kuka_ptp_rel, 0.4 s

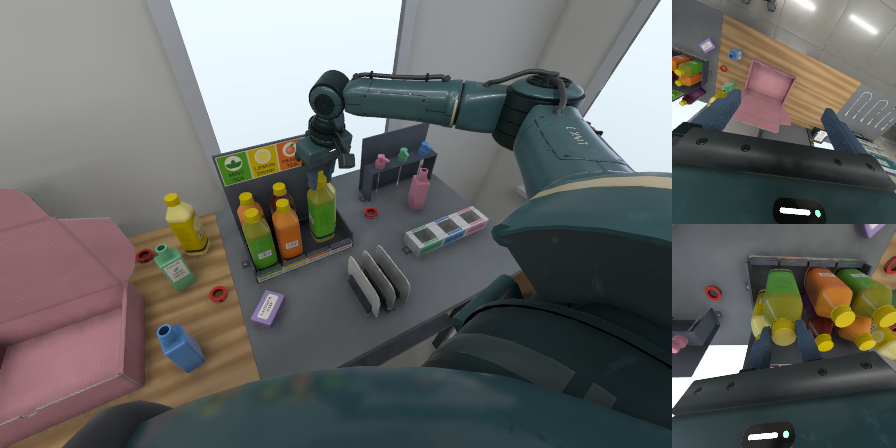R joints 86 58 -90 92 81 -76 30, 535 -325 235, 21 1 -98, -9 100 0, 32. L joints 168 33 -147 67 -38 115 -166, 382 337 664, 0 0 -100, 0 100 0, 110. Torso joints 497. Base. Head -36 46. Camera 95 -48 626, 56 -41 -72, -59 -81 0

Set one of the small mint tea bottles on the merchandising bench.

R: PTP_REL {A1 2.31, A2 2.72, A3 -2.23, A4 16.23, A5 -3.58, A6 -4.33, A7 27.09}
R: GRIP(0.0)
L: PTP_REL {A1 -0.12, A2 -0.19, A3 0.05, A4 -0.54, A5 0.02, A6 0.30, A7 -0.21}
SET_torso({t1 -1.8})
